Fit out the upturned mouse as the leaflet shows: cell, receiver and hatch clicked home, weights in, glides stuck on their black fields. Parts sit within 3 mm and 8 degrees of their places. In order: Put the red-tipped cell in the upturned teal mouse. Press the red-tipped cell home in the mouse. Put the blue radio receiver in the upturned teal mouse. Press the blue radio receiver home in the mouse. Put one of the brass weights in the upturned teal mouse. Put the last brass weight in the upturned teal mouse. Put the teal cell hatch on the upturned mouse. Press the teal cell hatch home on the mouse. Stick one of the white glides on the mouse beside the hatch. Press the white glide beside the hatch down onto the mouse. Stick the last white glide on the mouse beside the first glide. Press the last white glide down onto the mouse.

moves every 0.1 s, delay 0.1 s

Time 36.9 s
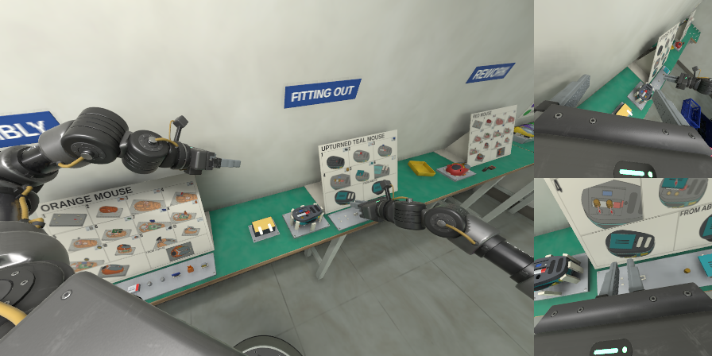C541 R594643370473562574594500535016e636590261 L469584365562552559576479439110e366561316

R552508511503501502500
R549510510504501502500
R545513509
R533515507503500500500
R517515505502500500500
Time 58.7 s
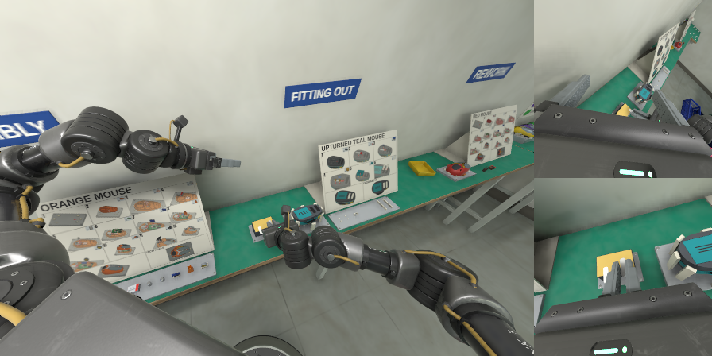C541 R506643349473560575594500534010e595608285 L469584365562552559576479439110e367561316

R551492520497500499500
R554499521497500499500
R554501521497500498500
R552502521497499498500
R548504519497499499500
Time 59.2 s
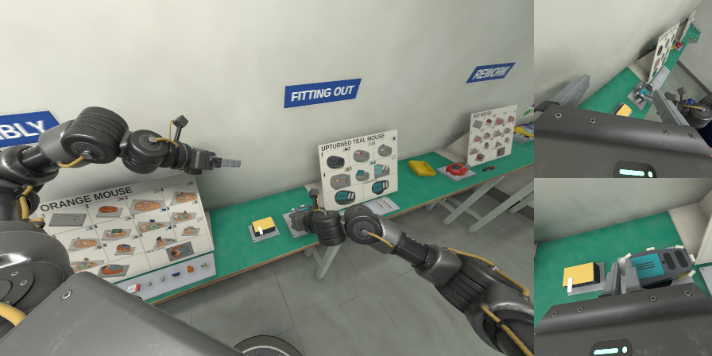C541 R532640360474565572594499534010e610601281 L469584365562552559576479439110e366561316

R539507514497500499500
R527508509
R513509504
R505507501
R501503500
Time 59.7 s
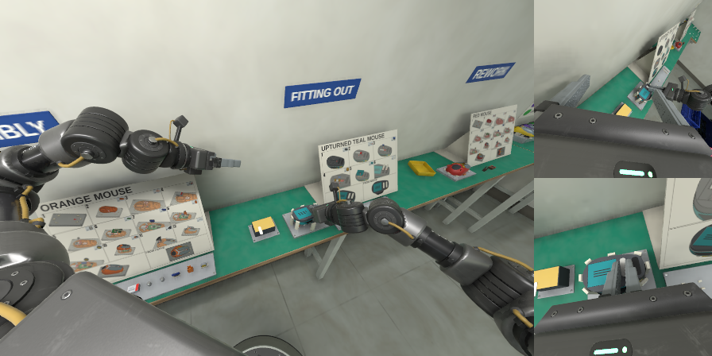C541 R546644365475567570594499535010e616600278 L469584365562552559576479439110e366561316

R500501499
hold
hold
hold
R500500500500500500510
R500500500500500500506
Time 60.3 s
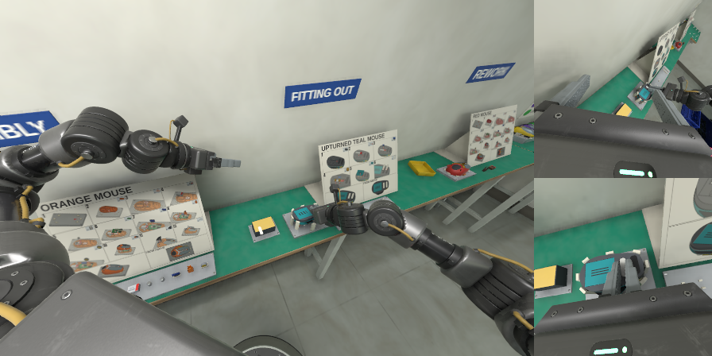C541 R547644365475567570594499535010e616600277 L469584365562552559576479439110e366561316

hold
hold
R500498500
R500496501
R496495501
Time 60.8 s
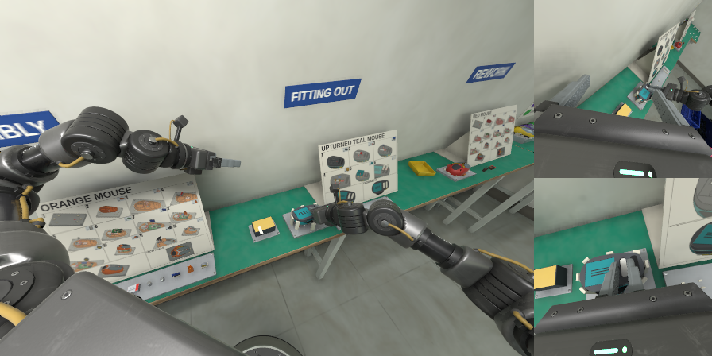C541 R547644365475567570594499535016e616600277 L469584365562552559576479439110e366561316

R490498501
R489503501
R494508500
R499508499
R501506499
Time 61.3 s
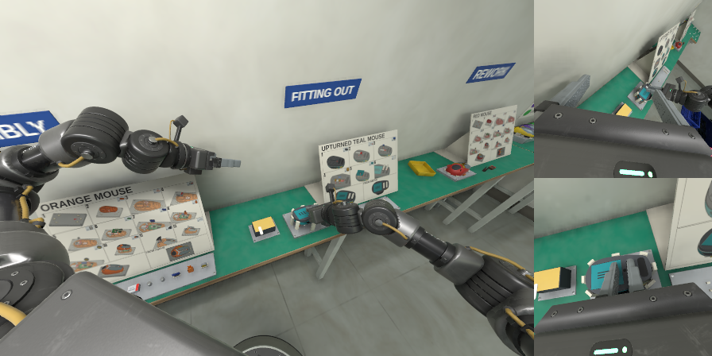C541 R543644365475567570594499535016e614601279 L469584365562552559576479439110e367561316

R501506499 L500500500
hold
R500504499
R501500499
R501495500
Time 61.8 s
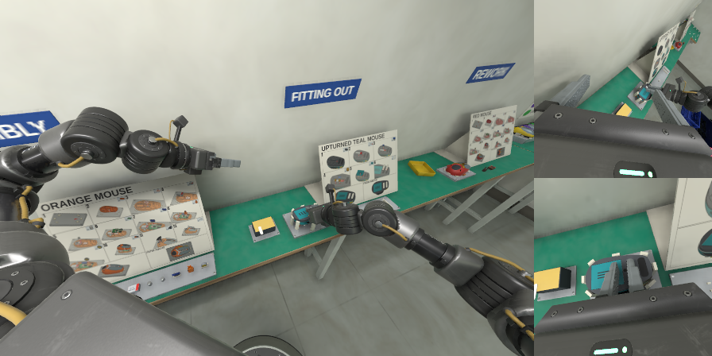C541 R543644365475567570594499535016e614601279 L469584365562552559576479439110e366561316

R500490501
R499488501
hold
hold
hold
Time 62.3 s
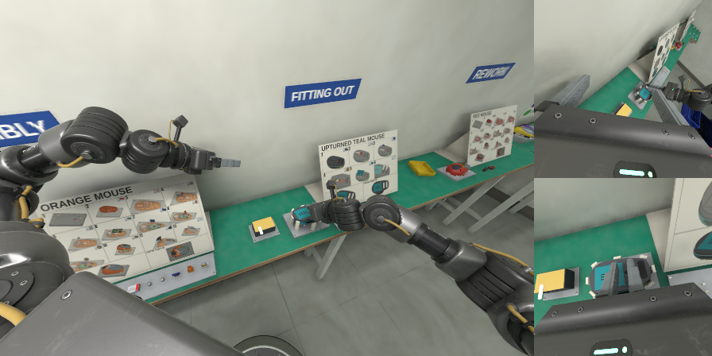C541 R543641365475567570594499535016e614599280 L469584365562552559576479439110e366561316

R493497497500500500503
R483494492501500501500
R469493486502500501500
R461496481502500501500
R455498479502500501500
